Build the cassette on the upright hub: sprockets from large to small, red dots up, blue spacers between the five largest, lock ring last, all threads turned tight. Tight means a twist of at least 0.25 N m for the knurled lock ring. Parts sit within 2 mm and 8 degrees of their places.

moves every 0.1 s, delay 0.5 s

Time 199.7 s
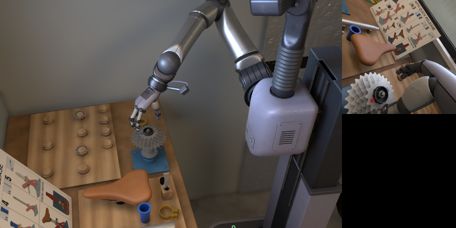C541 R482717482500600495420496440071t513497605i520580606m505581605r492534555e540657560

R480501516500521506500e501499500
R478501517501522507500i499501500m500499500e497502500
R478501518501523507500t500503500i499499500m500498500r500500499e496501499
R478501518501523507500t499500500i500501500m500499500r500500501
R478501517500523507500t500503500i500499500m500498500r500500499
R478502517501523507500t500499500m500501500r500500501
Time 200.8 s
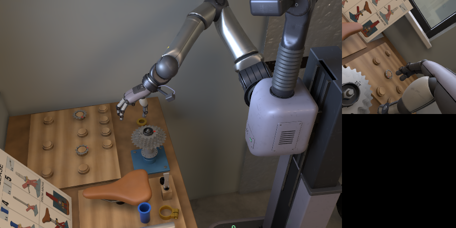C541 R469718492486599498403486479061t513503605i520578606m505575605r492534555e538656559

R470507523501523506500
R464510527501523505500
R459514532500521504500
R455519536499518503500
R452523538499513501500
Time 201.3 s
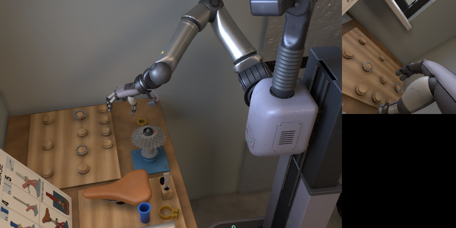C541 R458719500478597504403477511061t513502605i520576606m505576605r492534556e534654554

R452526538499507499500
R452528538498503497500
R452529538498501496500
R453530537497500495500
R456530535497499494500
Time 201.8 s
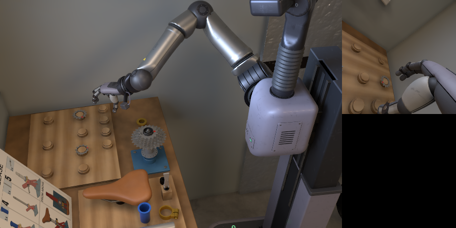C541 R441725513475596512413472540061t513502605i520576605m505576605r492534556e525656546

R461529531496499492500
R471527522494499489500
R482526513493500487500
R492523505494499490500
R498518501496500494500
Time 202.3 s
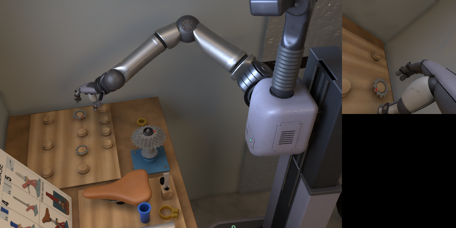C541 R419739531482598509413480545061t513502605i520576605m505576605r492534556e513670541

R500510499
R501504499499500499500
hold
hold
hold
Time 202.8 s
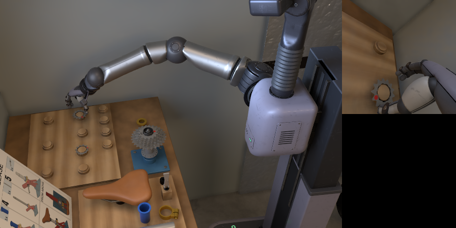C541 R411749537497600502411496545061t513502605i520576605m505576605r492534556e506683536

hold
hold
R501498499
R501497500
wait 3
R501501499
R502504499
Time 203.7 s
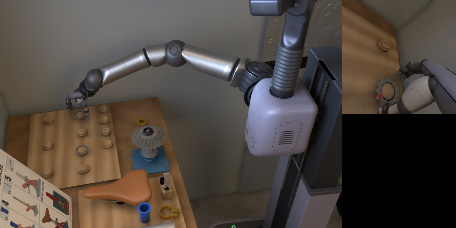C541 R411751537498600501411498545061t513502605i520576605m505576605r492534556e505686535

R502507499
R502507499
R501507499
R501507499501500501500
hold
hold
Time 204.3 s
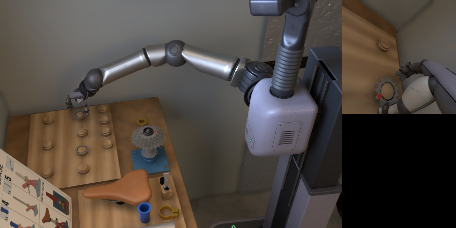C541 R411752537498600501411498545061t513502605i520576605m505576605r492534556e505686535

hold
Rt500502500i500496500m500496500
Rt500503500i500495500m500495500
hold
Rt500503500i500497500m500496500
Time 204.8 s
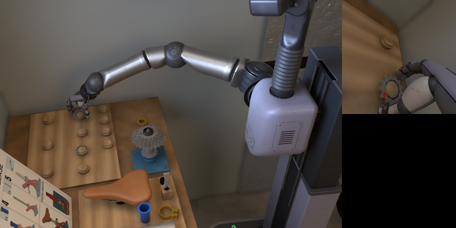C541 R412755537498600501411497545061t513502605i520576605m505576605r492534556e505688535

Rt500503500i500498500
Rt500503500
R501499499t500500499
Rt500502500m500498500r500500498
R501498499i500498500
R501495499t500504500i500497500m500497499r500500497
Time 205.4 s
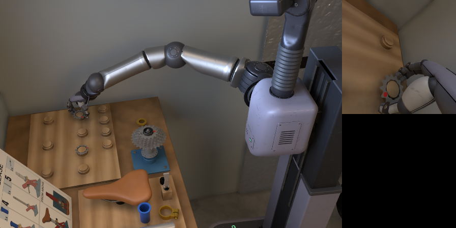C541 R412755537498600501411497545053t513505605i520571605m505571605r492534556e505688535

R501492499
R501489499
R501487499r500501499
R501486499i500499500
R501486499
hold
R501494500
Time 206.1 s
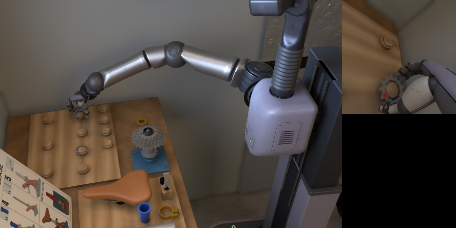C541 R412754536498600501411497545051t513506604i520570605m505569605r492534553e505687535

hold
hold
hold
R515489488500494500500e510485516
R529480477499488500500
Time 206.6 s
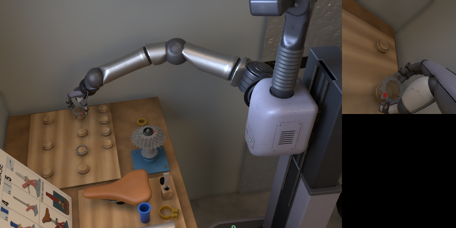C541 R412749536498600501411497545051t513506604i520570605m505569605r492535552e506684535

R541472468499484500500
R545470466499483500500
R546470465499482500500
R546470464499482500500e531477528
R546470464499482499500
R546470464499482499500
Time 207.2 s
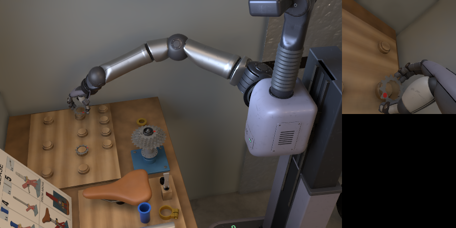C541 R415747534498600501409497540051t513506604i520570605m505569605r492535552e508680539

R546469464499481499500
R546470464499481500500
R546471464499481500500
R546473464499481499500
R545478464499480499500e518499514
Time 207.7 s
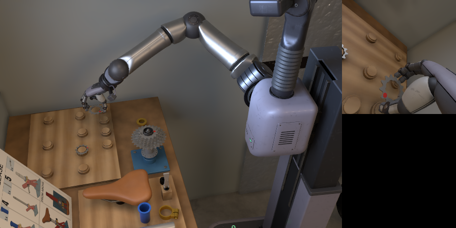C541 R434735520497600499401497516051t513506604i520570605m505569605r492535552e521667551

R544483465499479499500
R543488466498478500500
R541492467498478500500
R540496468499477500500
R539498469499478499500
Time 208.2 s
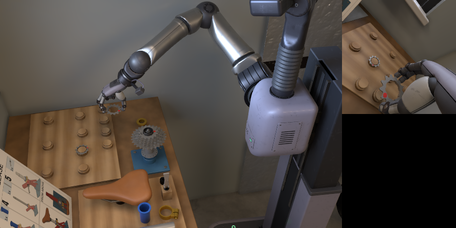C541 R453722505497600497401497489051t513506604i520570605m505569605r492535552e532662559

R535502472499480499500
R529505477499484500500
R519508484499489500500
R511511491
R505512495
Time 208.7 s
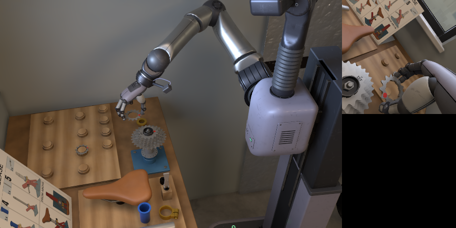C541 R471717491499600495409497459051t513506604i520570605m505569605r492535552e537663563

R502513498500499499500
R501509499
R500505499500499500500
hold
hold
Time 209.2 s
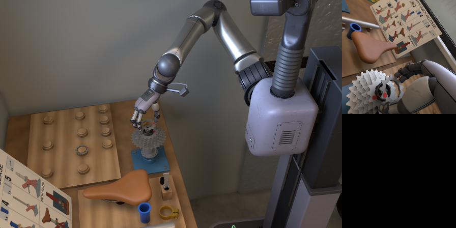C541 R482720483500600494420496440051t513506604i520570605m505569605r492535552e537664564

hold
hold
hold
hold
R500500499
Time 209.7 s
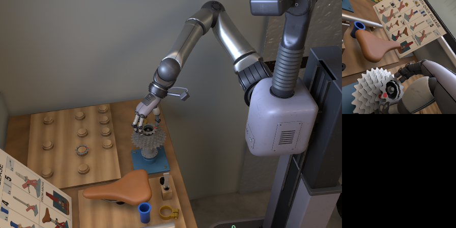C541 R482723482501600494421497439051t513506604i520570605m505569605r492535552e537665564

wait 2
R499501499500501500500
R499502498e498502499
R499502498501501500500e497502499
R499502499
hold
R500500499
hold
R501500498
hold
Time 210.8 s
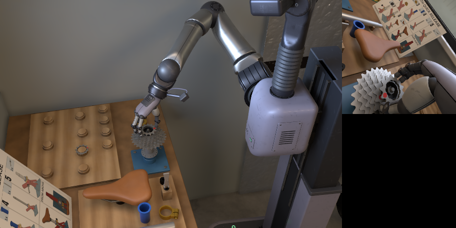C541 R482724482501600494420497440051t513506604i520570605m505569605r492535552e536665563

hold
R501500500
hold
R500500500
hold
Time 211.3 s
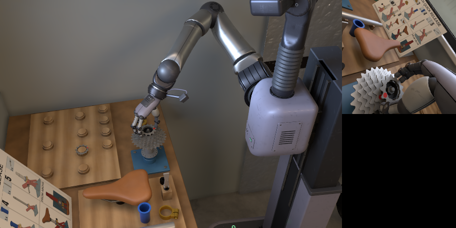C541 R482724482501600494420497440051t513506604i520570605m505569605r492535552e535665563

hold
R500500499
R500502499
R500503499t500503500m501499500
Rt500501500m500499500
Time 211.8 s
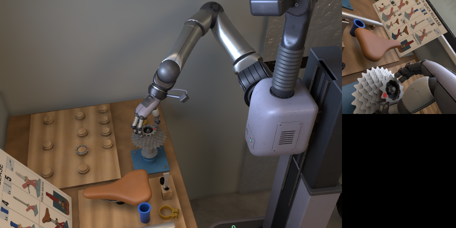C541 R482725482501600494420497440051t513506604i520570605m505569605r492535552e536665563

Rt500499500i500501500m500501500
Rt500498500i500503500m499502500
Rt500497500i500504500m500504500
Rt500497500
Ri500502500
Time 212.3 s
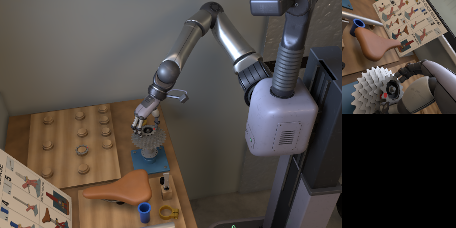C541 R482725482501600494420497440051t513506604i520570605m505569605r492535552e535665563

Rt500499500i500502500m500502500r500500501
R501498499t500501500m500502500r500499502
R501492499r500499503
R501484499
R500477499
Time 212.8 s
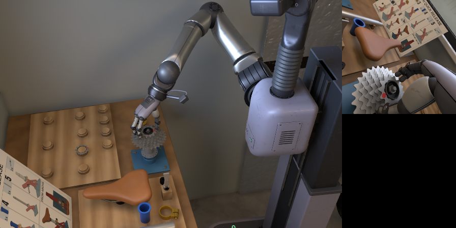C541 R482726482501600494420497440058t513502604i520573605m505573605r492535552e535665563

R500474498
R501481498
R501489499
hold
hold
hold
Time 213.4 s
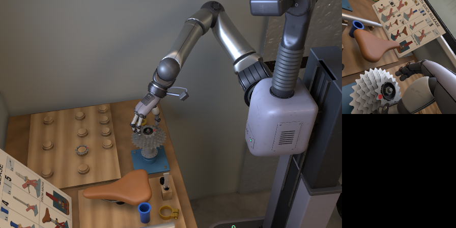C541 R482721482500600494420497440060t513503604i520575606m505575605r492534555e537664563

hold
R484501501498499503500t500503500m500499500
R467502504496498506500t500505500i500499500m500498500r500500499
R449504507494497509500t500503500i499500500m500499500r500500501
R440505509494496511500t500504500i500498500m500498500r500500499
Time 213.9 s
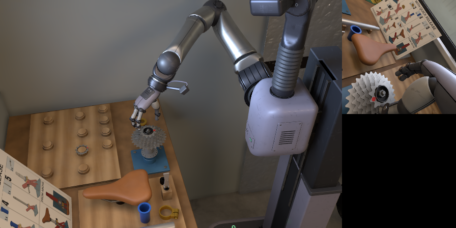C541 R482717482500600494420497440060t513503604i520575606m505575605r492534555e538663563

R436506510494496512500t499500500r500500501e479517494
R435508510494496512500
R435513510495496510500t500499500
R437519509496497508500
R443526508498497505500
R450532506500498502500
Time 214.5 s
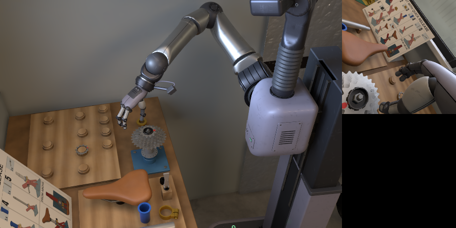C541 R468718484493599488423487438055t513506604i520574605m505574605r492534555e534666562

R460534505502499499500
R467535503504500497500
R471537503506500495500
R473539502508500493500
R479538501510500490500
